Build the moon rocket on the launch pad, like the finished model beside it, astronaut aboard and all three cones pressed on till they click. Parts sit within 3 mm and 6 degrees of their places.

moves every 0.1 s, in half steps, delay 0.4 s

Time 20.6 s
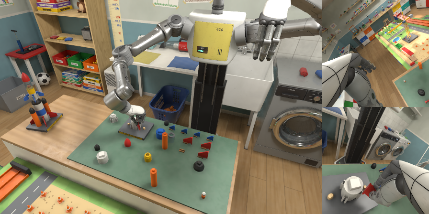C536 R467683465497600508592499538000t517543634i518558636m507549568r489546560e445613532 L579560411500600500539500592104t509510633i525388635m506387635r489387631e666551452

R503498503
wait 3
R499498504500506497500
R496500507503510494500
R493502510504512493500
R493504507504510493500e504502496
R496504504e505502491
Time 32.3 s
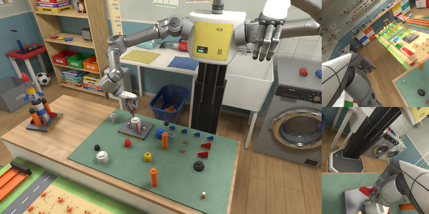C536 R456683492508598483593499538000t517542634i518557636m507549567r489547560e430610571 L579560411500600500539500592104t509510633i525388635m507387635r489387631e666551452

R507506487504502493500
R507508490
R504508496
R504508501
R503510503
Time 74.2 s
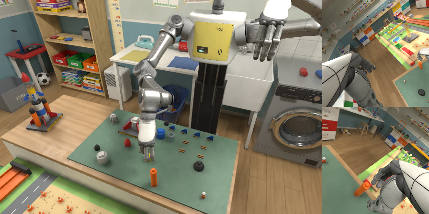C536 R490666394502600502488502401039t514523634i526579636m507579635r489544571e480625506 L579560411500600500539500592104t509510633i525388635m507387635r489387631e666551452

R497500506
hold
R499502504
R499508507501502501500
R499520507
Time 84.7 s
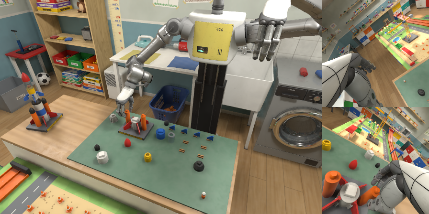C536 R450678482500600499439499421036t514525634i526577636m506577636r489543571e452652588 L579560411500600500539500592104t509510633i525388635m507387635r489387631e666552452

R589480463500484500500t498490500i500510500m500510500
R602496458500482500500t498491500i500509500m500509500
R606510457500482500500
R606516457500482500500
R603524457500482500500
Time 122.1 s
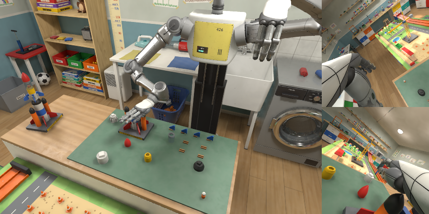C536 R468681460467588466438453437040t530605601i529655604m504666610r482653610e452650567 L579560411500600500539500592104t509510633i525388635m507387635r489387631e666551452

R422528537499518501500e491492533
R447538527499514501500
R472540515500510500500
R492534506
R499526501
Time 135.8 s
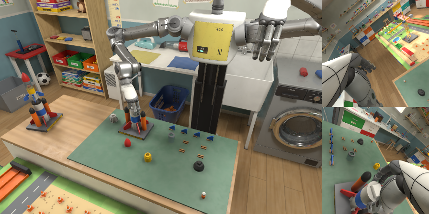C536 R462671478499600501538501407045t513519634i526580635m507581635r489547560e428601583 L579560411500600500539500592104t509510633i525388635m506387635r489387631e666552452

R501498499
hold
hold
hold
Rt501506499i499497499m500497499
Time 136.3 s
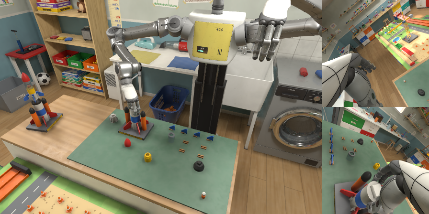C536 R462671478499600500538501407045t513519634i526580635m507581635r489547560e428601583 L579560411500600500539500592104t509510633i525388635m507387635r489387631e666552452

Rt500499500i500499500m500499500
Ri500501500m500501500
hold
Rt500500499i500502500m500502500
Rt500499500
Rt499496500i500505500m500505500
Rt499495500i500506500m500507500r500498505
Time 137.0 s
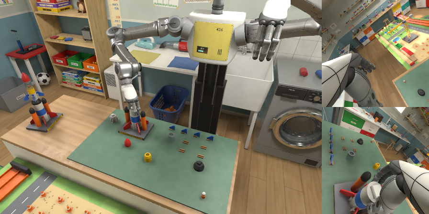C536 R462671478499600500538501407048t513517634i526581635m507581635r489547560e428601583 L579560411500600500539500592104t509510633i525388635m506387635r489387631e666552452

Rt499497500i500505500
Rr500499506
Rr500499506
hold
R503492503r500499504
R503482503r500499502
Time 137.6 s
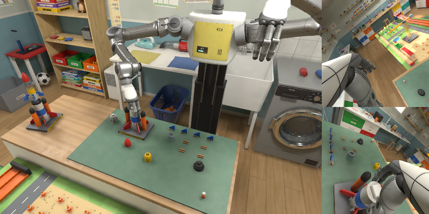C536 R462671478499600500538501407060t512512634i526588635m507589635r489545565e428601583 L579560411500600500539500592104t509510633i525388635m507387635r489387631e666552452

R501470501i499501500
R501462501
R510448495t500498500i500503500m500502500
R522432485i500502500
R544438467e500488453
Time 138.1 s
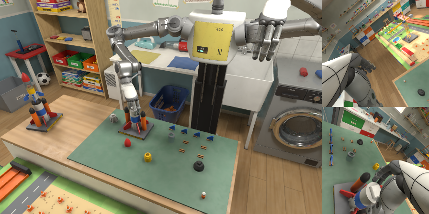C536 R462669478498600500538501407061t512512634i526588635m507589635r489544571e427600583 L579560411500600500539500592104t509510633i525388635m507387635r489387631e666552452

R569466447
R584496434
R590516428
R588528429499502499500
R588532432
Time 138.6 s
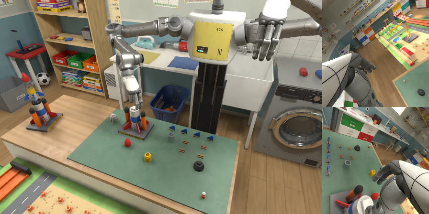C536 R468655473498600500538501407064t512511634i525591635m507591635r489543571e427595580 L579560411500600500539500592104t509510633i525388635m507387635r489387631e666552452

R587532433
R587532433
R585534432499502499500
R585534432
R585534432
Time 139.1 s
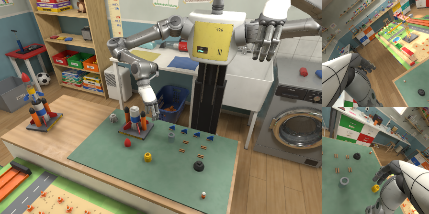C536 R490661454499600501537501407064t512510634i525591635m507591635r489543571e433609555 L579560411500600500539500592104t509510633i525388635m507387635r489387631e666552452

R585532432e572532417
R585534432497502500500e577526421
R585534432
R584534434
R583534432
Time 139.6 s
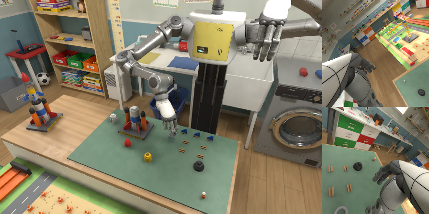C536 R512670436500600501536501407064t512510634i525591635m507591635r489543571e448621533 L579560411500600500539500592104t509510633i525388635m507387635r489387631e666552452

R580542435
R574550438499502499500
R559552451
R537550472
R515538490
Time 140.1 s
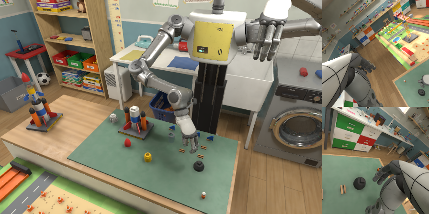C536 R534679418500600501536501407064t512510634i525591635m507591635r489543571e469627514 L579560411500600500539500592104t509510633i525388635m507387635r489387631e666551452

R501520499
hold
hold
hold
hold
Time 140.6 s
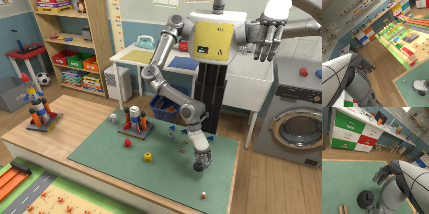C536 R546690409500600501535501406064t512510634i525591635m507591635r489543571e487632506 L579560411500600500539500592104t509510633i525388635m507387635r489387631e666551452

hold
R496496504
R494496503
hold
hold
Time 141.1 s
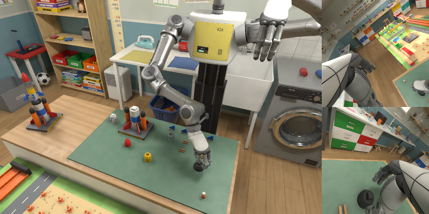C536 R545691409500600501535501406064t512510634i525591635m507591635r489543571e487633506 L579560411500600500539500592104t509510633i525388635m507387635r489387631e666551452

R500498503
R500500503
R499508504499500501500
R499518504
R499532504
R500542503
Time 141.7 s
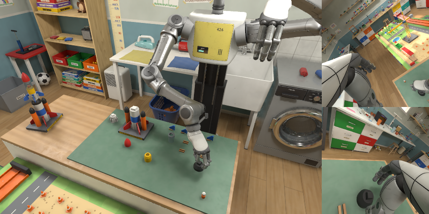C536 R545691409500600501535500406064t512510634i525591635m507591635r489543571e487632506 L579560411500600500539500592104t509510633i525388635m506387635r489387631e666551452

R500540503
R499532504t500502500i500498500m500498500
R499520504t501506500i500495500m500495500
R499514504i500495500m500495500
R500506503t501505500i500495500m500495500
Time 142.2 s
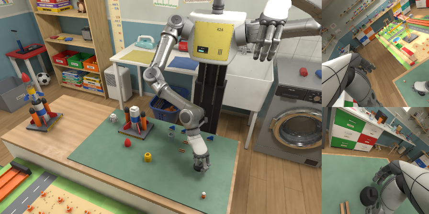C536 R545698409500600500535500406064t512510634i525591635m507591635r489543571e489635507 L579560411500600500539500592104t509510633i525388635m507387635r489387631e666551452

Rt501504500i500495500m500495500
Rt501504500i500495500m500495500
R497498503i500496500m500495500
Rt500499500i500499500m500495500e500494494
Rt500503500m500498499
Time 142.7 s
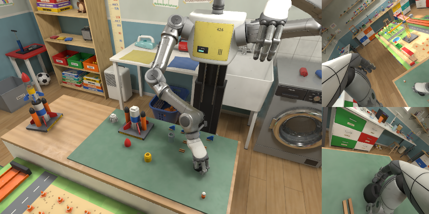C536 R545703409499600500535500406052t513517634i525585635m507586635r489543571e492638508 L579560411500600500539500592104t509510633i525388635m507387635r489387631e666551452

Rt500508499i500498500m500497499r500500498
Rt501513498i500495499m500496498r500500497
Rt501512499r500500497
Rt501511499i499494500m499494499r500500497
R500496503t501511499i499494500r500500497
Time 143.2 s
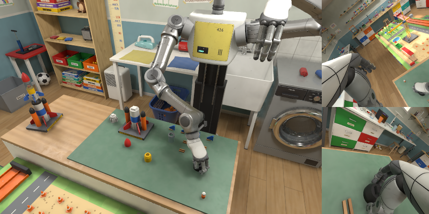C536 R545703409499600500535500406048t513517634i526582635m507582635r489543571e491637508 L579560411500600500539500592104t509510633i525388635m507387635r489387631e666552452

R500484503t501511498i499494499m500493499r500500497
R497470506t501511498r500501497
R484450518t501511498r500501497
R463438534500496500500t501512498r500501497
R439436550499494499500t501512499m500494499r500501497
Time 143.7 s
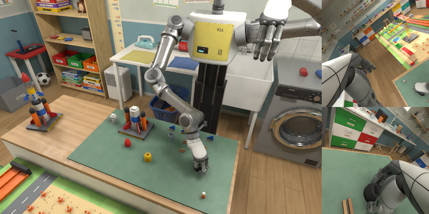C536 R545703409499600500535500406046t513519634i526581636m506582635r489543566e491637508 L579560411500600500539500592104t509510633i525388635m507387635r489387631e666551452

R426442562500492500500t500512499e404468541
R419450569501492499500t500512499r500501499
R416454572501490499500t501512498r500501499
R415458574503490500500t501512498
R415460574503492500500t500512498
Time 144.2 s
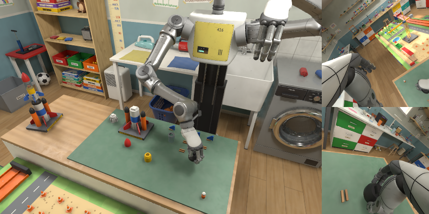C536 R536690416499600499537499407046t513519634i526581635m507582635r489545561e479634512 L579560411500600500539500592104t509510633i525388635m507387635r489387631e666551452

R416458572503492500500t500512498
R416458572503492500500t500512498
R415458574503490500500t500512498
R415460574501490499500t500512498e435440576
R418460573501492499500t500512498e440436578
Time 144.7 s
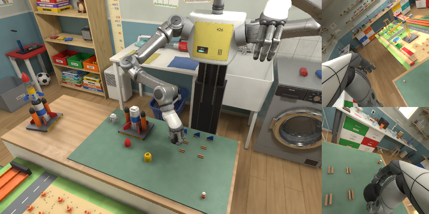C536 R515679433500600499544499410046t513519634i526581635m507582636r489546560e455626527 L579560411500600500539500592104t509510633i525388635m507387635r489387631e666551452

R415458574501492501500t500512498
R415458574501492501500t500512498
R416458572501490499500t500512498
R416460572501490499500t500512498
R416462572503492500500t500512498
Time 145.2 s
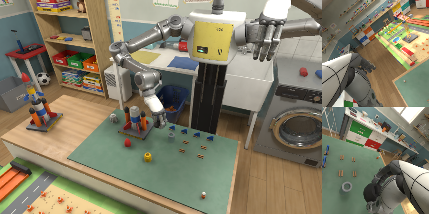C536 R494669451500600499551499414046t513519634i526581635m507582636r489546560e437613547 L579560411500600500539500592104t509510633i525388635m506387635r489387631e666551452

R419470572503492500500t500512498
R423482568501492499500t500512498
R442502550t500512498
R464520532501498501500t500512498
R485518513t500512498
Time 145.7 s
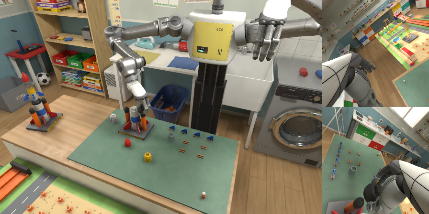C536 R472659469500600499557499418046t513519634i526581635m507582636r489546560e428596569 L579560411500600500539500592104t509510633i525388635m507387635r489387631e666551452

Rt500512498
Rt500512498
Rt500512498
Rt500512498
Rt500512498
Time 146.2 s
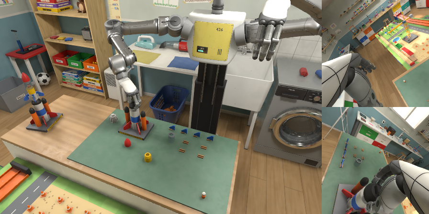C536 R461661478500600499560500420046t513519634i526581635m507582636r489546560e427589581 L579560411500600500539500592104t509510633i525388635m507387635r489387631e666551452

R503498503t500512498
R504498501t500512498
Rt500512498
Rt500512498
R503498503t500512498
Rt500512498
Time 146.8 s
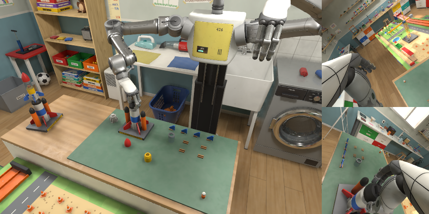C536 R462661478500600500560500420046t513519634i526581635m507582636r489546560e427589581 L579560411500600500539500592104t509510633i525388635m507387635r489387631e666551452

R503500503t500512498
R503504503499498501500t500512498
R504506501497498503500t500512498
R504508501t500512498
R503508503t500512498
R500508503t500512498
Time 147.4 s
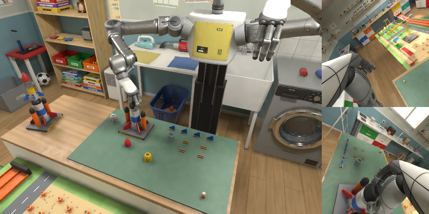C536 R462661478500600500560500420046t513519634i526581635m507582636r489546560e427589581 L579560411500600500539500592104t509510633i525388635m507387635r489387631e666551452

R500508503t500512498
R503510503500498500500t500512498
R503508503t500512498
Rt500512498
Rt500512498
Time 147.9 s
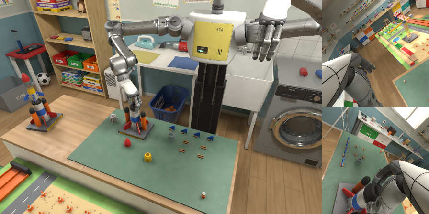C536 R462663478499600498561500420046t513519634i526581635m507582636r489546560e427591581 L579560411500600500539500592104t509510633i525388635m507387635r489387631e666551452

Rt500512498
Rt500512498
Rt500506499i500497500m500497499
Rt500499500i500499500m500499500
Ri500501500m500501500
hold
Rt500500499i500502500m500501500
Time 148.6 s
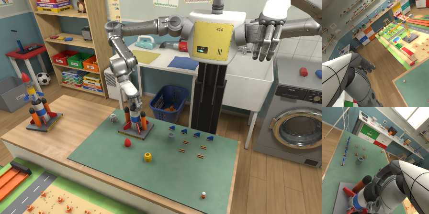C536 R462665478499600499561500421046t513519634i526581635m507582636r489546560e427592581 L579560411500600500539500592104t509510633i525388635m507387635r489387631e666551452

Rt500499500m500501500
Rt499495500i500505500m500505500r500500501
Rt499495500i500506500m500506500r500498505
Rr500499506
Rt500499500r500499506
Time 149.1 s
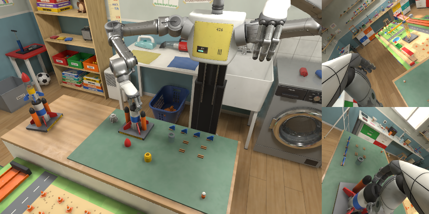C536 R462665478499600499561500421050t513517634i526583635m507583636r489546560e427592581 L579560411500600500539500592104t509510633i525388635m506387635r489387631e666551452

Rr500499506
hold
R501492501r500499503
R501478501
R503464503
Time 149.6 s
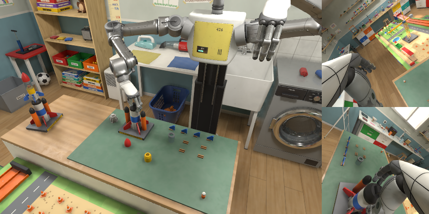C536 R462665478499600499561500421060t512512634i526589635m507589636r489545567e427592581 L579560411500600500539500592104t509510633i525388635m507387635r489387631e666551452

R503454503
R495444506500502500500t501504500i500496500m500496499
R476434514500504500500t500504500i500498500m500498499e499456516 Le494502497
R453448527500506500500t500508500i499496500m500496499r500501498
R430482536500506500500t500501500i500498500m500498500r500500501
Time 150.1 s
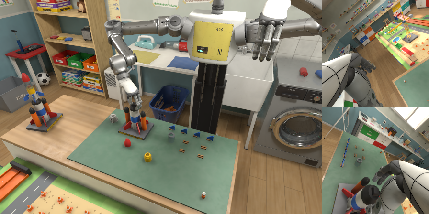C536 R462660478499600499561500421060t512512634i526589635m507589636r489543571e427590581 L579560411500600500539500592104t509510633i525388635m507387635r489387631e666551452

R417520545501506499500t500502500i500498500r500500501
R414540545501506499500t500498500
R418552544501508499500t500499500
R425560539503508500500
R433568536501508501500
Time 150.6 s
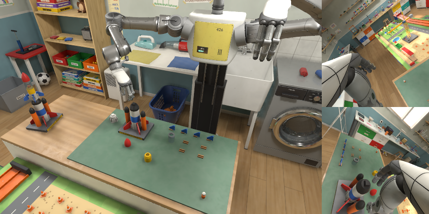C536 R451650484499600498558500419051t513518634i525585635m507585635r489543571e427580588 L579560411500600500539500592104t509510633i525388635m507387635r489387631e666552452

R443578532501508501500
R456586524500508500500e497536492
R469592518500506500500
R481582512501506501500
R492566509
